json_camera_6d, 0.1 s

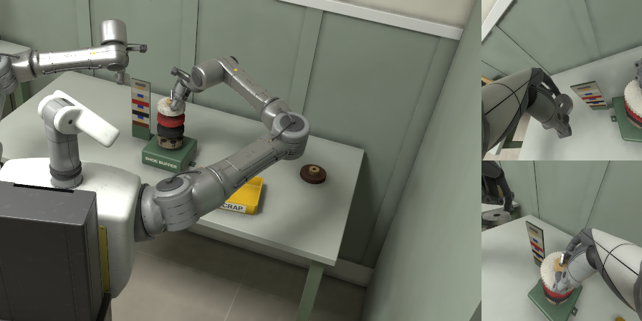R -230 -190 1799, -55 67 50, -2 -61 79, 16, tips 16 27 122, 18 72 124, 7 47 77, -11 44 69. L -387 -266 1774, -11 79 60, 14 61 -78, 26, tips 15 -20 122, 17 -77 124, 7 -49 68, -11 -47 60. Base. Camera 1929, 10 -79 -60
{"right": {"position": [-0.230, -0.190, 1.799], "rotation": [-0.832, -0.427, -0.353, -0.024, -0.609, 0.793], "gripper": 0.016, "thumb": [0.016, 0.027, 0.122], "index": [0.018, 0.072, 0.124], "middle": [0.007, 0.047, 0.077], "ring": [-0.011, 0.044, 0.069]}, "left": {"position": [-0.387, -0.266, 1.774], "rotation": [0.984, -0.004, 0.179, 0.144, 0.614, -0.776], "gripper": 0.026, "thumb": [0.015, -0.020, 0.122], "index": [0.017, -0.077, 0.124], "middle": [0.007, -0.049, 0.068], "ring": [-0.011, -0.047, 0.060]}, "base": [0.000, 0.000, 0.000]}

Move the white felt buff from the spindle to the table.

{"right": {"position": [-0.230, -0.190, 1.798], "rotation": [-0.832, -0.427, -0.353, -0.024, -0.609, 0.793], "gripper": 0.001, "thumb": [0.016, 0.033, 0.121], "index": [0.018, 0.065, 0.122], "middle": [0.007, 0.047, 0.074], "ring": [-0.011, 0.044, 0.066]}, "left": {"position": [-0.387, -0.267, 1.773], "rotation": [0.984, -0.004, 0.179, 0.144, 0.614, -0.776], "gripper": 0.012, "thumb": [0.016, -0.031, 0.121], "index": [0.019, -0.065, 0.120], "middle": [0.007, -0.049, 0.068], "ring": [-0.011, -0.047, 0.060]}, "base": [0.000, 0.000, 0.000]}
